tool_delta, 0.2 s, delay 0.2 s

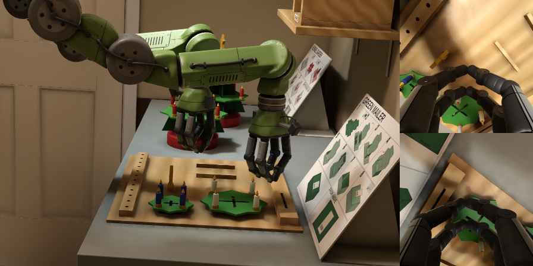R 176 466 1403, 2 100 0, -80 1 -59, 0, tips 18 -7 146, 18 6 146, -18 7 146, -18 -6 146. L 11 459 1571, -1 100 1, 71 0 71, 0, tips 18 8 146, 18 -5 146, -18 -6 146, -18 7 146. Base. Camera 578, 1 26 97, 100 -6 0

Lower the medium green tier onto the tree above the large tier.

R523514518499500500500t500503498i500497499m500497499r500503499 L444483527500499497500t500498499i500504499m500504499r500497499 B500500500
